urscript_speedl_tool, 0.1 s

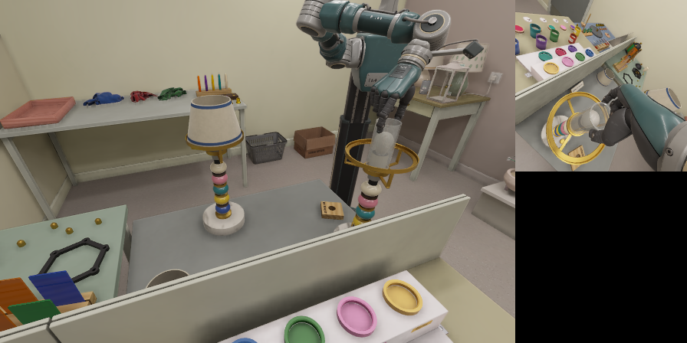R 322 228 595, 0 100 1, -82 0 -57, 34, tips 15 14 124, 15 81 125, 6 45 63, -10 43 56, -22 42 51. Base. Camera 659, -1 52 86, 100 1 0

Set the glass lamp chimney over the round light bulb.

speedl(in_tool([-0.003, 0.002, 0.021, 0.00, 0.00, 0.00]), a=5)
rq_move(204)
set_thumb([0.000, 0.000, 0.000])
set_index([0.000, 0.000, 0.000])
set_middle([0.000, 0.000, 0.000])
set_ring([0.000, 0.000, 0.000])
set_little([0.000, 0.000, 0.000])
set_base([0.000, 0.000, 0.00])
